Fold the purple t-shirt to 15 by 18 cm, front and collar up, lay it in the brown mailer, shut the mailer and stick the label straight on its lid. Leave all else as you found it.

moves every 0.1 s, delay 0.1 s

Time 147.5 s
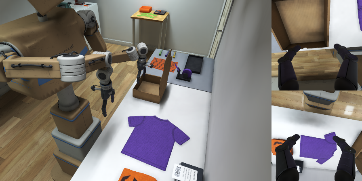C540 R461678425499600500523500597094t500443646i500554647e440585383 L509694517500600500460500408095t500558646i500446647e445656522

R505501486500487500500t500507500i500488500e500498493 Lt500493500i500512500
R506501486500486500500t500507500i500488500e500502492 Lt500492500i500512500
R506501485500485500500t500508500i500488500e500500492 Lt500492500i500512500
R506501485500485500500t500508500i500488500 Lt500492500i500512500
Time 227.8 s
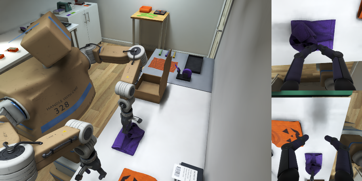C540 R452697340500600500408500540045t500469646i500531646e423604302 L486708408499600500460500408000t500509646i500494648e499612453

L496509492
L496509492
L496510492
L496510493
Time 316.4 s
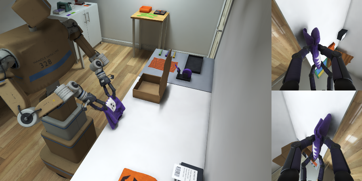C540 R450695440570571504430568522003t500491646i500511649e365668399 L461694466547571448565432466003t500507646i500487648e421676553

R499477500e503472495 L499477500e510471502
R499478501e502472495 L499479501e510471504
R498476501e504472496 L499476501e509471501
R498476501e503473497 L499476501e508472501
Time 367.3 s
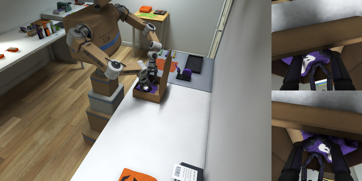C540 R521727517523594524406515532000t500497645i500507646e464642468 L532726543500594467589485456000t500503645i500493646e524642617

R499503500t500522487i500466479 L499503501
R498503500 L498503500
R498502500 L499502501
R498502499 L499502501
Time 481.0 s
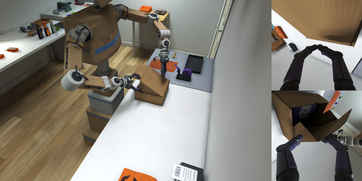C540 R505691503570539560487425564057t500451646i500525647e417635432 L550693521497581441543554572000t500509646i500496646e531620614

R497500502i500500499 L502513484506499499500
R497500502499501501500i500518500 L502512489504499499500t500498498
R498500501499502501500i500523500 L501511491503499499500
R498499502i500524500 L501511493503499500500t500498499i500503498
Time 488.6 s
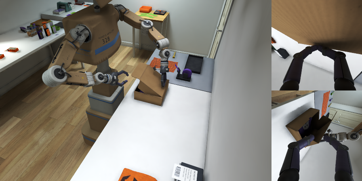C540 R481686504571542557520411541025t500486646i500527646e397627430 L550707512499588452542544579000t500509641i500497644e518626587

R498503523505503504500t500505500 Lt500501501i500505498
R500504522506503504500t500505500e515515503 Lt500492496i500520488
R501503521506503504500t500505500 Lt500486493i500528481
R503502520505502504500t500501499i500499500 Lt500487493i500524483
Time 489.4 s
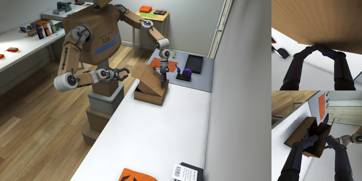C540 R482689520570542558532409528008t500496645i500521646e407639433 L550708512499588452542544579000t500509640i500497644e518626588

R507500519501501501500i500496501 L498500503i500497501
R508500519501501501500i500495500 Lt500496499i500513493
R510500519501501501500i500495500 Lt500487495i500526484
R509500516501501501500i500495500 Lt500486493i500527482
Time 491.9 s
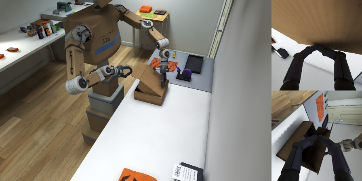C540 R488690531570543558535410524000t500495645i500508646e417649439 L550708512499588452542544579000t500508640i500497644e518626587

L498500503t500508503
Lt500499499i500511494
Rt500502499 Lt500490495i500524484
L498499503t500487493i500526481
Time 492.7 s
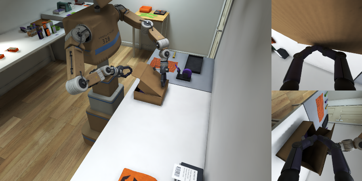C540 R488690531570543558535410524000t500495645i500508646e417649439 L550708512499588452542544579000t500508639i500497643e518626588

hold
Lt500503501i500504497
Lt500493497i500519488
L499500503t500486494i500528481
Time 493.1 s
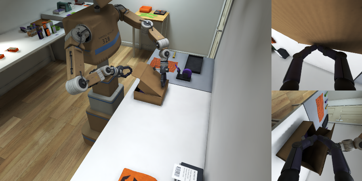C540 R488690531570543558535410524000t500495645i500508646e417649439 L550708512499588452542544579000t500509640i500496644e518626587

Li500524484
L498499503t500493497i500517490
Lt500500501i500509496
Lt500507503i500499501
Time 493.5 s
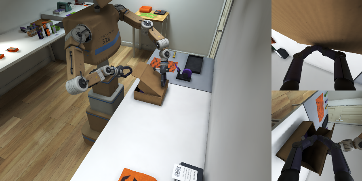C540 R488690531570543558535410524000t500495645i500508646e417649439 L550708513499588452542544579000t500508639i500497643e518626588

Rt500502499 L498500503t500509504i500496503
Ri500497499 L498500503i500496502
Lt500503501i500505497
Lt500493497i500520488
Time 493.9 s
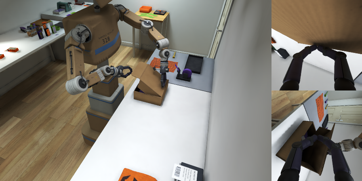C540 R488690531570543558535410524000t500494645i500508646e417649439 L550708512499588452542544579000t500509640i500494646e518626588

Lt500486494i500528481
Lt500488495i500524484
L498499502t500495498i500515491
Lt500502501i500506497
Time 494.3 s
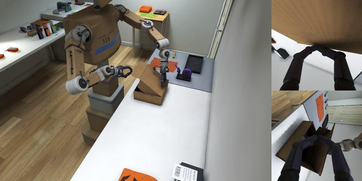C540 R488690531570543558535410525000t500494645i500508646e417649439 L550708513499588452542544579000t500507640i500497643e518626588

Lt500508503i500497502
Lt500509504i500496503
L498500503t500505502i500502499
Lt500494498i500517490
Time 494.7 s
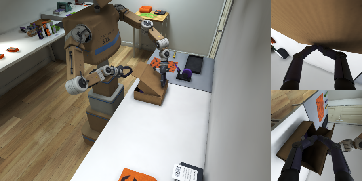C540 R488690531570543558535410524000t500494645i500508646e417649439 L550708512499588452542544579000t500510640i500494646e518626588

Lt500486493i500528480
L498499503t500486494i500525483
L498499502t500493498i500517490
Lt500500501i500508496
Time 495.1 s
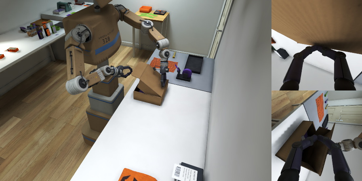C540 R488690531570543558535410525000t500494645i500508646e417649439 L550708513499588452542544579000t500507640i500498643e518626588

L498499502t500507503i500499501
Lt500509503i500496502
L498500503t500508503
Lt500499500i500509495
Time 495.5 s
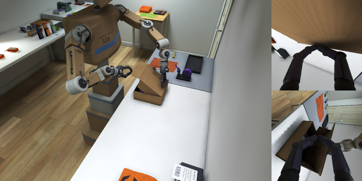C540 R488690531570543558535410524000t500494645i500508646e417649439 L550708512499588452542544579000t500510640i500495645e518626588

Lt500490496i500523486
Lt500487493i500527481
Lt500490495i500521486
Lt500497499i500512493
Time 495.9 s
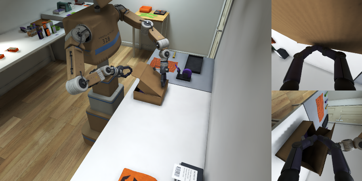C540 R488690531570543558535410525000t500494645i500508646e417649439 L550708513499588452542544579000t500508639i500498643e518626588

Lt500504502i500503499
Ri500496498 Lt500509504i500495503
L498500503
Lt500505502i500502499
Lt500495498i500517490
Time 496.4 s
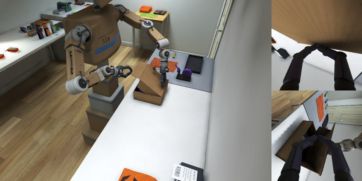C540 R488690531570543558535410524000t500494645i500508646e417649439 L550708512499588452542544579000t500509640i500494646e518626588

L498500503t500486494i500529480
Lt500487494i500525482
Ri500497499 L498499502t500492497i500518488
L498499502t500499500i500510495
Lt500506503i500501500
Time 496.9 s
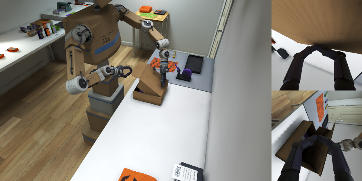C540 R488690531570543558535410525000t500494645i500508646e417649439 L550708513499588452542544579000t500507639i500497644e518626588

L498500502t500509504i500496502
hold
Lt500501500i500509495
L498500503t500491496i500523485
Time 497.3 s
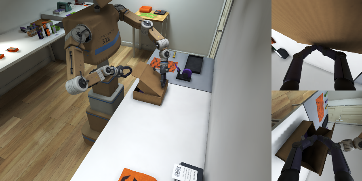C540 R488690531570543558535410524000t500494645i500508646e417649439 L550708512499588452542544579000t500509640i500494646e518626588

Lt500488494i500527482
Lt500491496i500520487
Lt500498499i500512493
Lt500504502i500502499
Lt500509504i500495503
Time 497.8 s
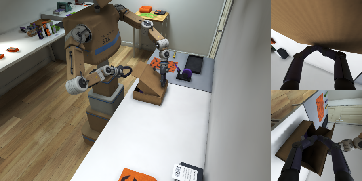C540 R488690531570543558535410524000t500494645i500508646e417649439 L550708512499588452542544579000t500508639i500497643e518626588

L498500503t500509504i500495503
Lt500503501i500505497
L499500504t500493497i500520487
Lt500487494i500528480
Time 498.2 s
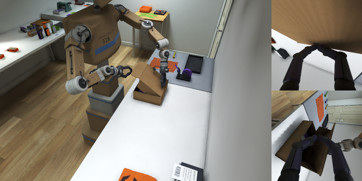C540 R488690531570543558535410524000t500494645i500508646e417649439 L550708512499588452542544579000t500509639i500496644e518626588

Li500524484
L498499502t500493498i500517490
Lt500500501i500508496
Lt500507503i500499501
Lt500509504i500496503
L498500503i500498502
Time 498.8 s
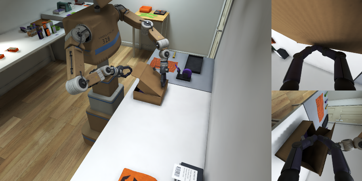C540 R488690531570543558535410524000t500494645i500508646e417649439 L550708513499588452542544579000t500508639i500496644e518626588

Lt500499500i500511494
L498500503t500490495i500525483
Lt500488494i500526481
Lt500491496i500520487
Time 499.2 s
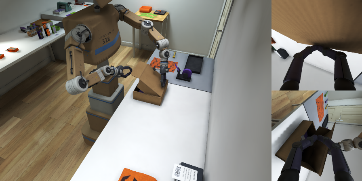C540 R488690531570543558535410524000t500494645i500508646e417649439 L550708513499588452542544579000t500508639i500498644e518626588

L498499502t500498500i500511494
Lt500491497i500520487
R500496501 Lt500488495i500525483
R501492500 L498500502t500487495i500526483
R501490500 Lt500487495
Lt500486495i500527482
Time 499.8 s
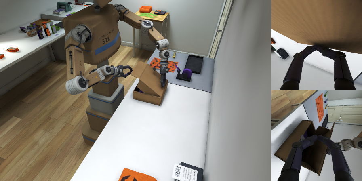C540 R488689531570543558535410525000t500494645i500508646e418648439 L550709513499588452542544579000t500507639i500497644e518626588

Li500528482
hold
L497498503t500492497i500523486
L497497503501500500500t500509503i500500497
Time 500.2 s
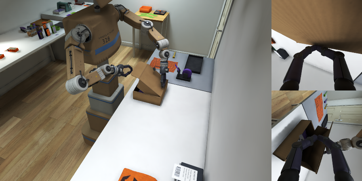C540 R489687530570543558535410524000t500494645i500508646e418648439 L550709513499588452542544579000t500505640i500496645e518626588

L498496503t500524506i500473502
L499496504501499499500t500529505i500467502
L498496505t500527504i500470502
L498496504t500526501
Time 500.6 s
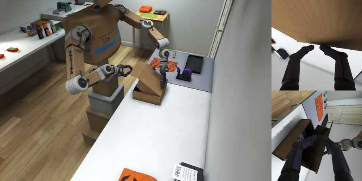C540 R489687530570543558535410524000t500494645i500508646e418648439 L550707513500588453542543580026t500521644i500478647e519625588

L497496502501500500500t500520500
L497496501t500514500
L497498500501500499500t500509500
L497498501t500505500
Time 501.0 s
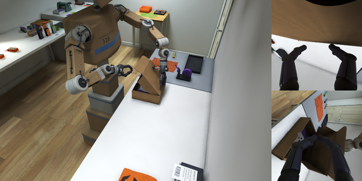C540 R489687531570543558535410524000t500494645i500508646e418648439 L549706513500589454542542581065t500544645i500462647e519624588

L497498501501500499500t500502500
L498498501t500499501
L497497500t500497501
L497496500501499499500t500495501
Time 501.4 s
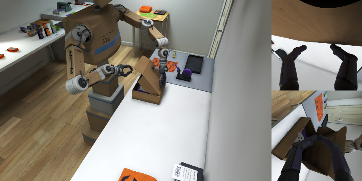C540 R489687531570543558535410525000t500494645i500508646e418648439 L549706512501589455542540581068t500547646i500462647e519624587

L497496500t500494500
L497497500t500494500
L497497500
L497497500501500499500
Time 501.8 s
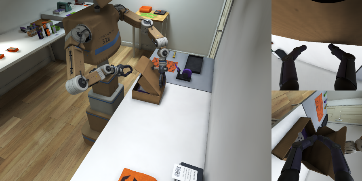C540 R489687530570543558535410524000t500494645i500508646e418648439 L548705512502590456542539582062t500541646i500462647e518623586

L497497500
Ri500496498 L497497501
L497497501501500500500
L497497501501499499500
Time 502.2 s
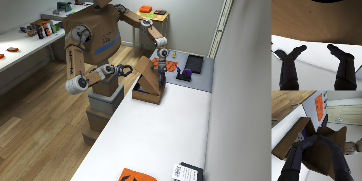C540 R489687530570543558535410524000t500494645i500508646e418648439 L547705511503590457542538582060t500539646i500462647e517623585

L497497500
L497497500501500499500
L497497500
L497497500
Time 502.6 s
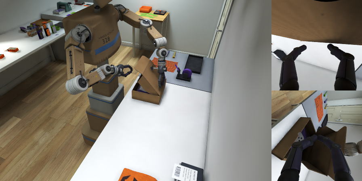C540 R489687531570543558535410524000t500494645i500508646e418648439 L547704510504591459542536583060t500539646i500462647e516622584

L497497501
L497497501501499499500
hold
hold
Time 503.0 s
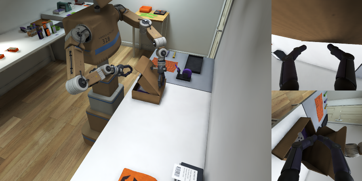C540 R489687531570543558535410524000t500494645i500508646e418648439 L546704509505591460542535584060t500539646i500462647e515622582

Ri500497499
hold
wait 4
R499494502502501501500
R500489502503502503500
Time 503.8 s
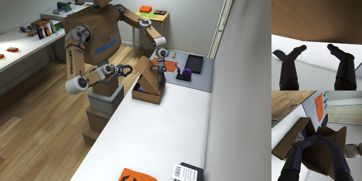C540 R489687531570543558535410524000t500494645i500508646e418648439 L546704509505592460542534584060t500539646i500462647e515622582

R501485502505502505500
R502482502506502505500
R502481503507503506500
R502480503507503506500
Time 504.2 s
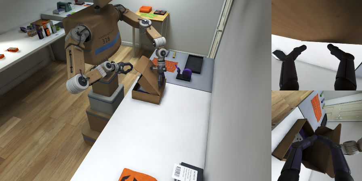C540 R489681531569543559542411516000t500494645i500508646e420645437 L546704509505592460542534584060t500539646i500462647e515622582

R503480503507503506500
R505479503507503506500
R506479503507503506500
R508480502506502506500
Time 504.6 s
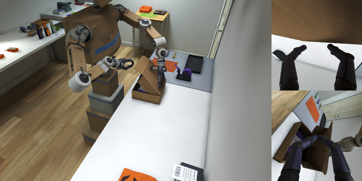C540 R491673531568543560550414504000t500494645i500508646e424640435 L546704509505592460542534584060t500539646i500462647e515622582

R509482500506502505500
R510483499505502504500
R510485499504502503500
R509488500503501503500
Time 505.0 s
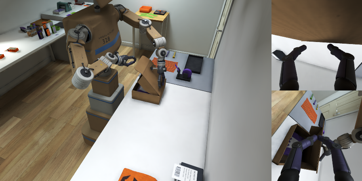C540 R495666531567542561556417496000t500494645i500508646e429632434 L546704509505592460542534584060t500539646i500462647e515622582

R508495500
R507502499501500501500
R505506499
R504506500
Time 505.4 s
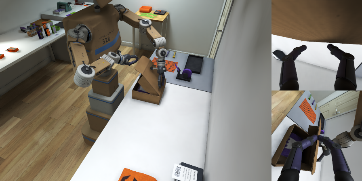C540 R499665530566542562558419493000t500494645i500508646e432629434 L546704509505592460542534584060t500539646i500462647e515622582

R503505500
R502503501
R501501501
R500501501
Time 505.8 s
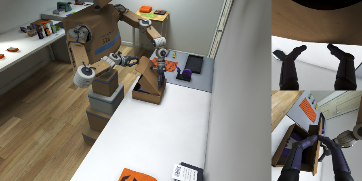C540 R500667530566542562558419493000t500494645i500508646e432630434 L546704509505592460542534584060t500539646i500462647e515622582

R498504502
R495507503e499504501
R494508503t500503499
R495508503
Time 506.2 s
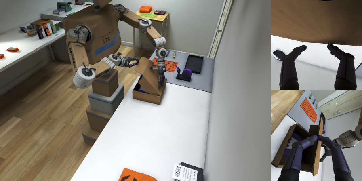C540 R499669530566542562558419493000t500494645i500508646e431632434 L546704509505592460542534584060t500539646i500462647e515622582

R495508503
R495508503t500503499
R495509503
R495510503
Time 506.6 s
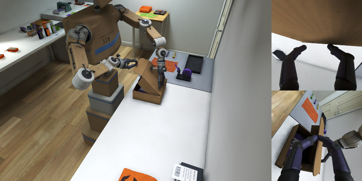C540 R497673531566542562558419493000t500495645i500508646e430635435 L546704509505592460542534584060t500539646i500462647e515622582

R495511503
R496510503
R496511503t500503499i500495498
R495511503t500504498i500493497 Lt500499499
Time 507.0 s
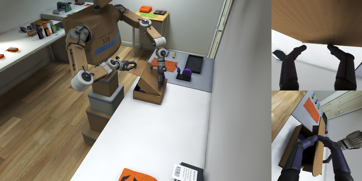C540 R495678531566542562558419493000t500496645i500507646e427639436 L546704509505592460542534584060t500539646i500462647e515622582

R496510502t500505498
R496509502
R496509503i500494498
R496509503
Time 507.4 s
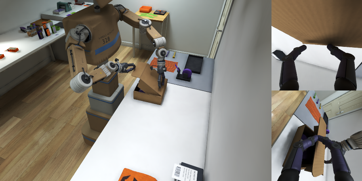C540 R494682532566542562558419493000t500498644i500506645e425642437 L546704509505592460542534584059t500538645i500462647e515622582

R497508503t500504499i500493498
R497507502
R497507502 Lt500501501
R498507502
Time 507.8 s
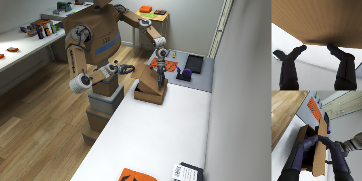C540 R492686532566542562558419493000t500498645i500506646e424645438 L546704509505592460542534584059t500538645i500462647e515622582

R498506502
R498506502
R498505502
R499504502
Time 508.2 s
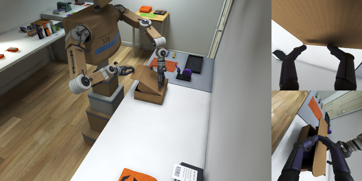C540 R492689532566542562558419493000t500498645i500506646e423647439 L546704509505592460542534584060t500539646i500462647e515622582

R499502502
hold
hold
R500499501
Rt500503499i500494497
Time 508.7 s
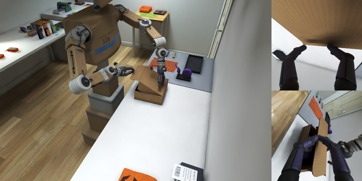C540 R491690533566542562558419493000t500498645i500506646e422647439 L546704509505592460542534584060t500539646i500462647e515622582

Ri500495498
Ri500494497 L498499503
Rt500504498i500493497 L498500503t500500499
hold
Rt500505498i500492497
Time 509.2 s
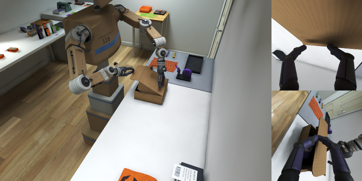C540 R491690533566542562558419493000t500498646i500506646e422647439 L546704509505592460542534584059t500538646i500462647e515622582

Ri500493497 Lt500501500
L498500502
hold
Ri500492497 Lt500501501
hold
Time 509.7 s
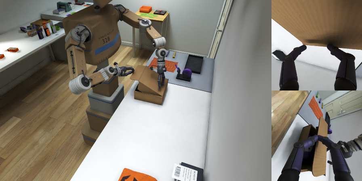C540 R491690533566542562558419493000t500498646i500506646e422647439 L546704509506592460542534584059t500538646i500462647e515622582

hold
R501501501 Lt500502501
R501502501500499500500
R501504501
R502505500 L498500502
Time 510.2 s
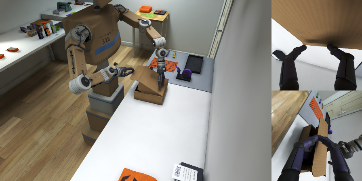C540 R491691533566542563558419494000t500498646i500506647e422647439 L546704509506592460542534584059t500538646i500462647e515622582

R502505501
R503505501e504500502 Lt500502500
R503506500e504500502
R503507500e503501502 L498500502
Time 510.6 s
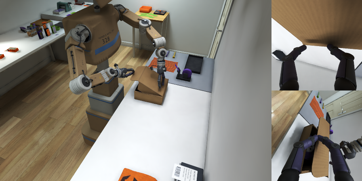C540 R492693532565542563558419494000t500497646i500506647e423648440 L546704509506592460542534584060t500538646i500462647e515622582

R503507500e503502502
R504506500i500491496
R504506500
R504506500
